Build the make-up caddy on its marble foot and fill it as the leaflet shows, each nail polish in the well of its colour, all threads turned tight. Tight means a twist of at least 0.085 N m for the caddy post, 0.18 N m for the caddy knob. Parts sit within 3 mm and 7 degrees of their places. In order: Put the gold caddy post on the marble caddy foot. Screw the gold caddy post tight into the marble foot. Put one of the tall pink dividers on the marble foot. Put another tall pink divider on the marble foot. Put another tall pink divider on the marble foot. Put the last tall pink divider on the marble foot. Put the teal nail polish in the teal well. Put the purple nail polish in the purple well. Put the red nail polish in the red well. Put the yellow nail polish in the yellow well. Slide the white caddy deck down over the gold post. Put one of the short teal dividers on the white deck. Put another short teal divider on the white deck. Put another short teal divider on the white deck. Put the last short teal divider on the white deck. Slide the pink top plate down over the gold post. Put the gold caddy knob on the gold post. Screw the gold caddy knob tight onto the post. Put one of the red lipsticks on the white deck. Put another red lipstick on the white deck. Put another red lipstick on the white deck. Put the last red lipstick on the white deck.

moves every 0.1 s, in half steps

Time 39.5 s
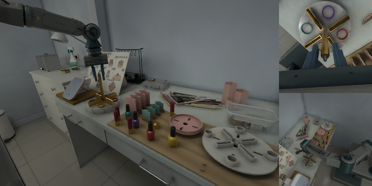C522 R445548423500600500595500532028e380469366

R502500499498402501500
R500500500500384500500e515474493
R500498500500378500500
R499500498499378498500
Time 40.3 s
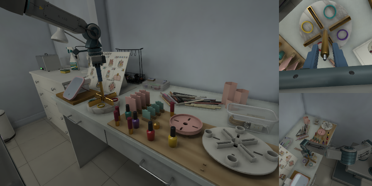C522 R445548423500600500468500595028e389457363

R502500499500378500500
R498500501499378498500
R500500500497380500500e531476490
R500498500498378501500
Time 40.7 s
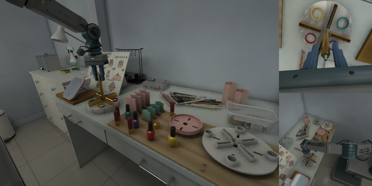C522 R445548423500600500403500523028e395452361

R500500500500378500500e531478490
R502500499500378500500
R500500500500378500500
R501500502500378500500e535482489
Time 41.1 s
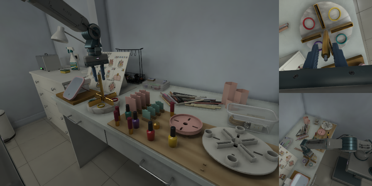C522 R445548423500600500421500438028e403447358

R500498500500380500500
R497500500499380498500
R500498500500378500500e534488490
R502500499498378501500
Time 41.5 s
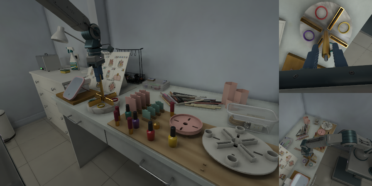C522 R445548423500600500487500401028e410444356

R500500500500378500500
R500500500500392500500
R500500500500416500500
R500498500500446500500
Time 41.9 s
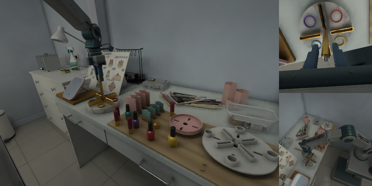C522 R445548423500600500569500428028e418442354

R500498500500476500500
hold
hold
hold
R499500498500500500472
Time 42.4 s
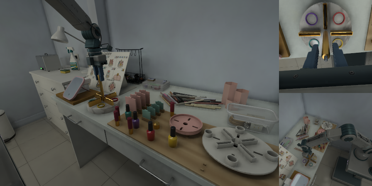C522 R445548423500600500576500436028e419442354

hold
R500500500
hold
R500500500500514500500
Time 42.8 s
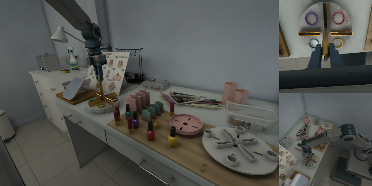C522 R445548423500600500577500436015e419442354

R500500500500538500500
R500500500500568500500
R500500500500598500500
R500500500500616500500e462510511
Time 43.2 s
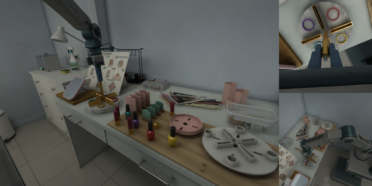C522 R445548423500600499549500413015e415443355

R500500500500620500500
R500500500502620499500
R501500502502622499500e459514513
R501500502502622499500
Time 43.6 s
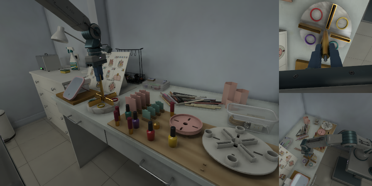C522 R445548423499600500453499412015e407445357

R501500502502622499500
R501500502502622499500e460522512
R501500502502622499500
R501500502500622497500
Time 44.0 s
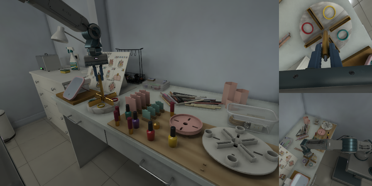C522 R445548423499600500402499482015e399449359

R501500502500622500500e465526514
R501500502500622500500
R501500502500622497500
R501500502500622497500e469530513
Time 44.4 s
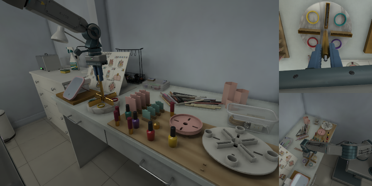C522 R445548423499600500417500556015e392454362

R503500500500620500500
R503500500500620500500e472532513
R503502500500622497500
R503502500500622497500
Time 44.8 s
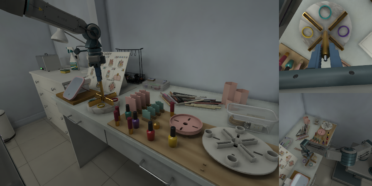C522 R445548423499600500503500600015e386460364

R503502500502622499500e478534511
R503502500500622500500
R503502500502622499500
R503502500500610497500e481528508
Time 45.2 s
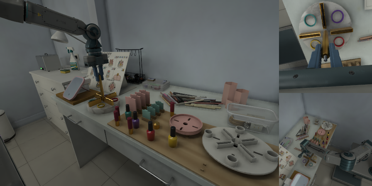C522 R445548423499600500580501560015e382466366

R503502500499586498500
R502502499500554497500
R502502499502524499500
hold
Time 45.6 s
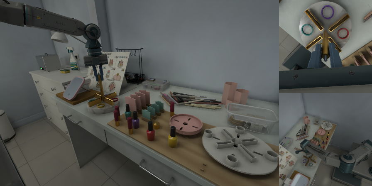C522 R445548423500600500598501521015e380469367

hold
R502500499500500500513
hold
hold
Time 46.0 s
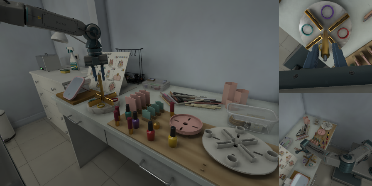C522 R445548423499600500598501520028e381469367

R500500500
R500500500500496500500
R500500500500474500500e499500498
R500500500500448500500
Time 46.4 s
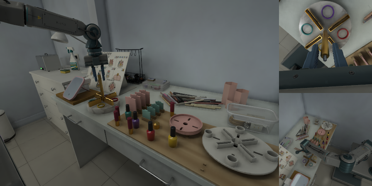C522 R445548423500600500596501527028e381469367

R500500500500418500500
R502498499500394500500e513476494
R502498499500382500500
R500500500499380498500
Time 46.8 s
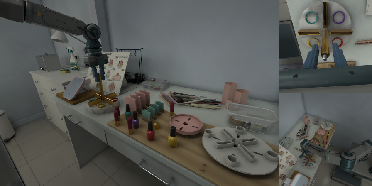C522 R445548423500600500564500577028e383464365

R500500500500380500500e521470491
R500500500498380501500
R500500500498380501500
R500498500500380500500e525472490
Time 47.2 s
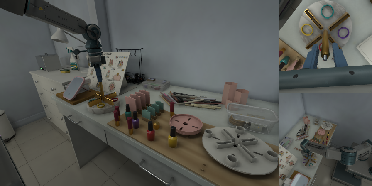C522 R445548423500600499470500595028e389458363

R502498499500380500500
R500500500500380500500
R503500500500380500500e529476491
R500498500500380500500
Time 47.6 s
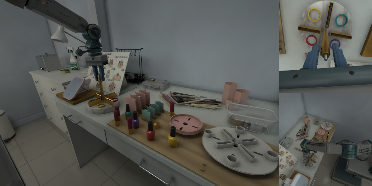C522 R445548423500600500407500537028e395452361

R497500500499380498500
R500498500499380498500e532480489
R502500499498380501500
R500500500498380501500e534484490
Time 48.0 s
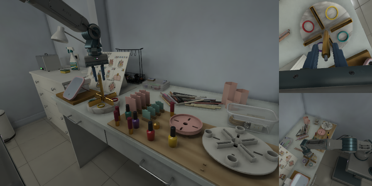C522 R445548423500600500408500462028e402448359

R501498502500380500500
R500500500500384500500
R500500500500404500500
R502500499500430500500e516492494
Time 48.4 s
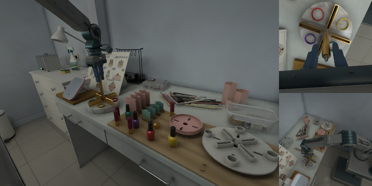C522 R445548423500600500468500405028e409445357

R499498498500462500500
hold
R500500500
hold
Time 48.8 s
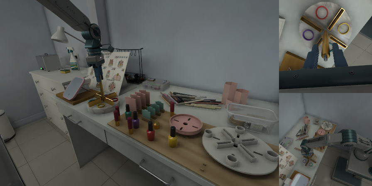C522 R445548423500600500492500400028e410444356

R500500500500502500472
hold
hold
hold
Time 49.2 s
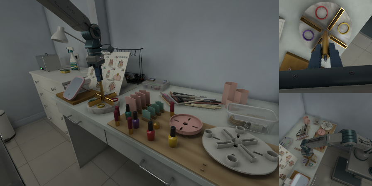C522 R445548423500600499491499400015e410444356

R501500502500504500500
R501500502500524500500
R501500502500550500500
R501500502500582500500
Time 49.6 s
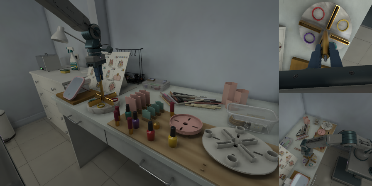C522 R445548423500600499474499404015e409445357

R501500502502608499500e465514511
R501500502502620499500
R501500502502622499500e460520512
R501500502502622499500
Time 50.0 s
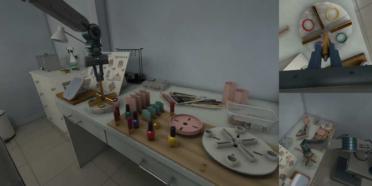C522 R445548423500600499411499454015e402448359

R501500502502622499500
R501500502502622499500e463526512
R501500502502622499500
R501500502500622497500
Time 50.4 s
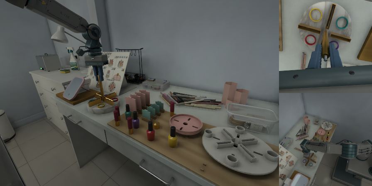C522 R445548423499600499413500549015e395453361

R503500500502622499500e466528512
R503500500502622499500
R503500500500622497500
R503500500500620497500e470534511
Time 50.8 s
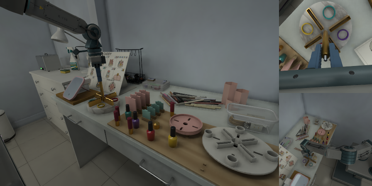C522 R445548423499600500483500599015e389458363

R503500500500620497500
R503500500500620497500
R503500500502620499500e476532509
R503500500502620499500
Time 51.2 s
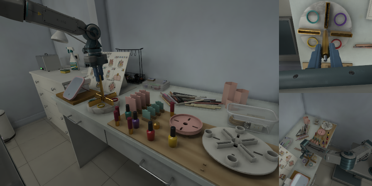C522 R445548423500600500565501576015e383465365

R503502500502618499500e479534509
R503502500502598499500
R501502502502572499500
R501502502502540499500
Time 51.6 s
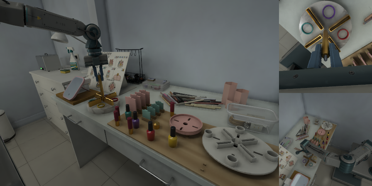C522 R445548423500600499597501523016e380470367

hold
hold
R503502500500500500510
hold
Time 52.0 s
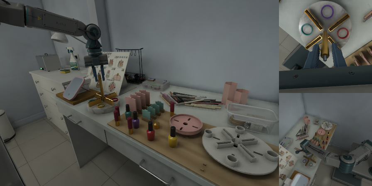C522 R445548423499600499598501521025e380470367

hold
hold
R499496498
R500480500
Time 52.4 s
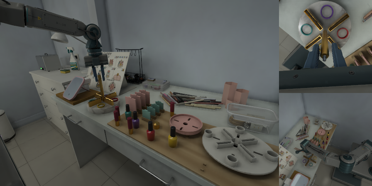C522 R445548423500600500598500521025e380470367

R500460500
R500440500e498478488
R503432497
R517444486500492500500
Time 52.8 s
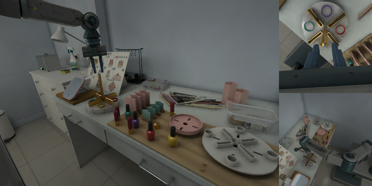C522 R446535423500600500598500522025e381465365

R538468471500482500500
R560496453500472500500
R574518442500466500500e534486503
R580534437500464500500
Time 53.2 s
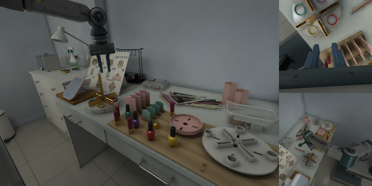C522 R459536412500600500591500542025e386460364

R581540438499462498500
R578542438499462498500
R578544438500462500500e556500511
R575548441500464500500
